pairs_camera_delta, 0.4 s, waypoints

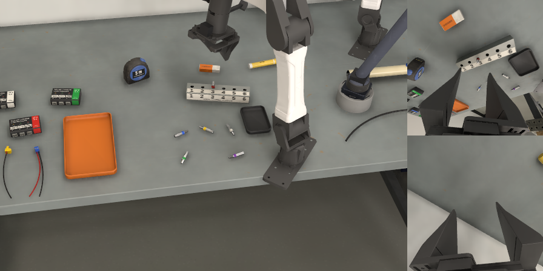R 296 -439 1990, -5 72 70, -47 60 -65, 75. L 45 -230 1750, -17 77 62, 73 52 -45, 50. Camera 1209, 3 -71 -71

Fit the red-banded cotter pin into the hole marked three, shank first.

R: position x=+0 y=+0 z=+0 | L: position x=+4 y=-3 z=-1 rotation rx=-1.0 ry=+0.3 rz=-0.7
